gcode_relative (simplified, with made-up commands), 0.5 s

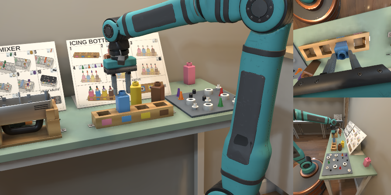R 520 40 117, 1 -1 -100, 37 93 -1, 37. Camera -494 848 506, 70 -64 -31, -68 -73 -4

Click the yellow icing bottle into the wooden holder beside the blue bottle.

G91 G1 X11.3 Y-19.8 Z26.4 A0.0 B0.1 C-2.5 S37.5
